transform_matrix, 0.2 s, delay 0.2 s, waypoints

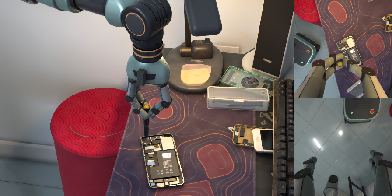R 433 -237 65, 0 0 -100, 0 100 0, 126, tips 0 -75 146, 12 74 147, -12 74 147. L 482 578 123, 0 0 -100, 84 54 0, 0, tips 0 6 145, 12 -6 146, -12 -5 146. Camera 1127 124 826, -63 44 -65, 58 81 -1
right matrix: -1.000 0.000 -0.002 0.433 0.000 1.000 -0.002 -0.237 0.002 -0.002 -1.000 0.065; gripper: 0.126; thumb: 0.000 -0.075 0.146; index: 0.012 0.074 0.147; middle: -0.012 0.074 0.147
left matrix: -0.536 0.844 0.002 0.482 0.844 0.536 0.004 0.578 0.003 0.004 -1.000 0.123; gripper: 0.000; thumb: 0.000 0.006 0.145; index: 0.012 -0.006 0.146; middle: -0.012 -0.005 0.146

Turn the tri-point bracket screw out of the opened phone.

right matrix: -1.000 0.000 -0.001 0.433 0.000 1.000 -0.001 -0.237 0.001 -0.001 -1.000 0.065
left matrix: -0.536 0.844 0.001 0.481 0.844 0.536 0.004 0.579 0.003 0.003 -1.000 0.118; thumb: 0.000 0.003 0.144; index: 0.012 -0.003 0.145; middle: -0.012 -0.004 0.145
